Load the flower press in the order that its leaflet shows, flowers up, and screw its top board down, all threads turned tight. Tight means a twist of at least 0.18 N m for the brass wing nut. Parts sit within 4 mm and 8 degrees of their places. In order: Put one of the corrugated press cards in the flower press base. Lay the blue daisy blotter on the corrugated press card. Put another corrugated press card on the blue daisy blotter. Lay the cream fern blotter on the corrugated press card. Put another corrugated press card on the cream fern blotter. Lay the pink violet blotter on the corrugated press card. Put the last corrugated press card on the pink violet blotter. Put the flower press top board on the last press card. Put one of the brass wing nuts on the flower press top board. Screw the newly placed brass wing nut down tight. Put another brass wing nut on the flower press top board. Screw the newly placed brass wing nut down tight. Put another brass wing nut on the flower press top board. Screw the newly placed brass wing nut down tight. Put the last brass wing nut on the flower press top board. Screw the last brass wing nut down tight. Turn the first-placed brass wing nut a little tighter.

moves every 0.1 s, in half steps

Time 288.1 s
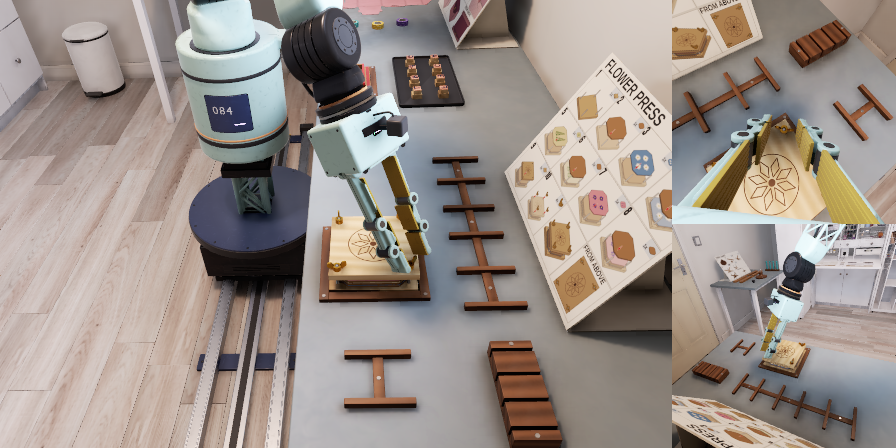C541 R521646406536587467433500426042e460483505

R502500500507468513500
R502502498507468517500
R504504497508468519500
R504506497508468521500
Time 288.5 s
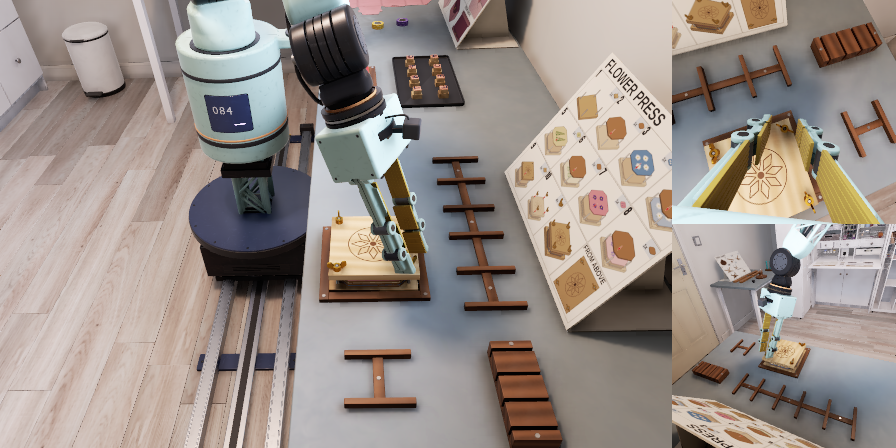C541 R521645405533592480452498412042e461487501

R502506498508470521500
R502506498509472523500
R504508497507474525500
R504506499507474525500
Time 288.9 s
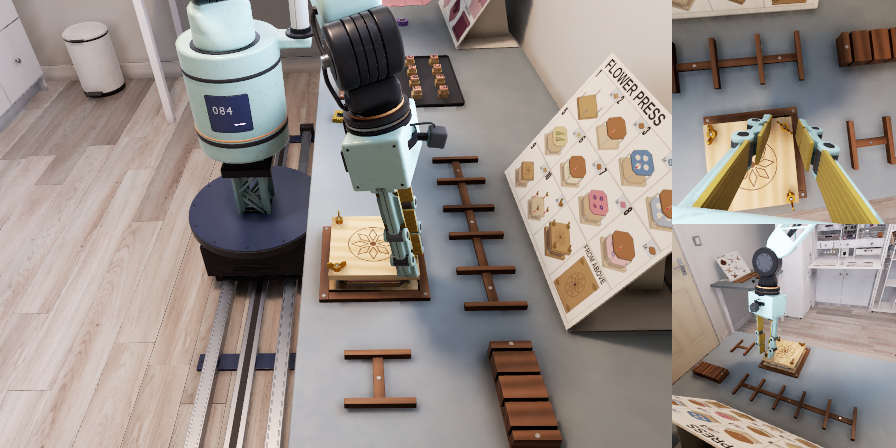C541 R522647405519598493476498403042e467494498

R504506499507474525500
R504506497505478524500
R506506499504482520500
R504502501502488512500
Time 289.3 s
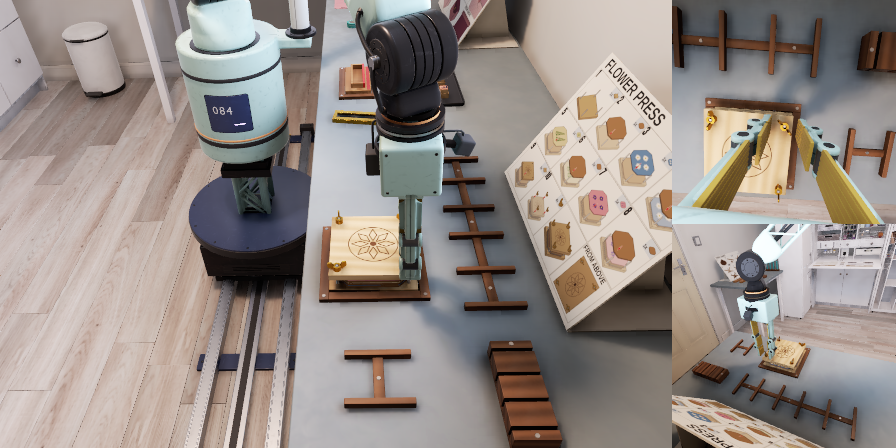C541 R522648405504600499492500400042e474502495

R502502500501494506500
hold
hold
R500500502
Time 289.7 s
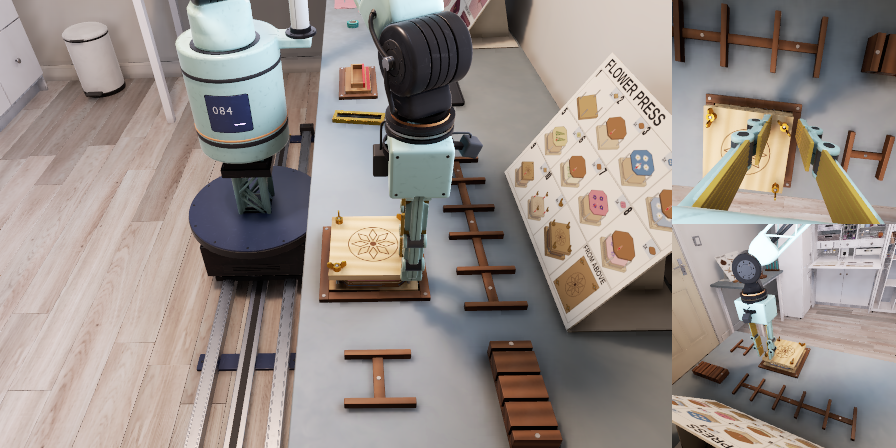C541 R522648404500600500496500400042e476503495

hold
R500500500500500500472
hold
R500500500500502500500
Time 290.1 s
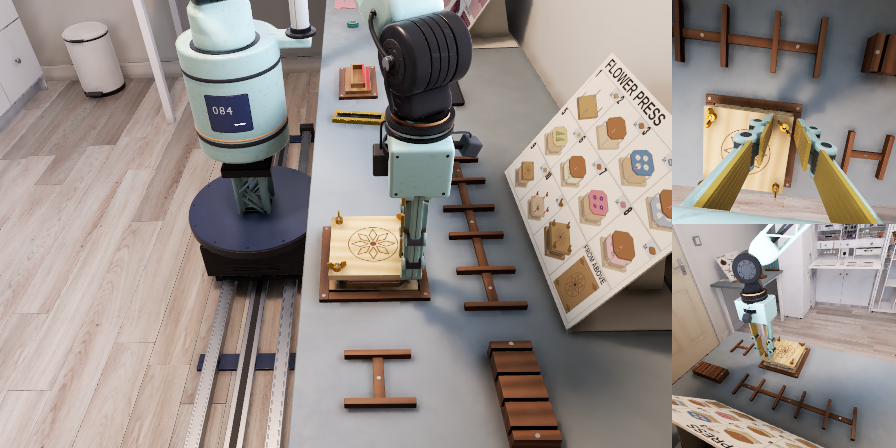C541 R522648404500600500496500400030e476503495

R500500500500504500500
R500500500500510500500
R500500500500538500500
R500500500500566500500
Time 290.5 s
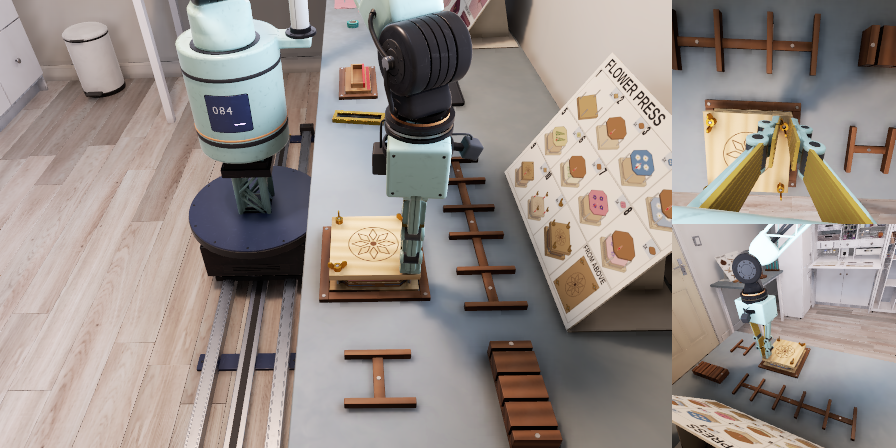C541 R522648404500600500482500402014e476503495

R500500500500578500500
R500500500500580502500
R500500498500580500500
R500500498500580500500
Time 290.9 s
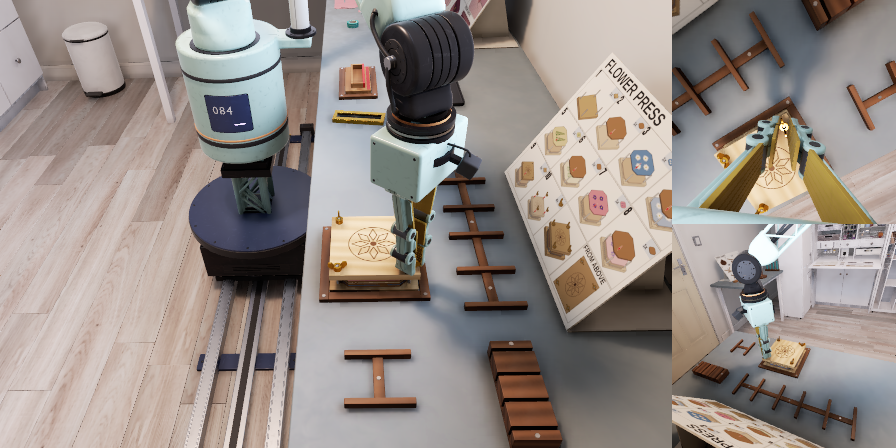C541 R522648404500600500430500429014e476503495

R498500500500580500500
R500500500500580500500
R500500500500580500500
R500500500500580500500
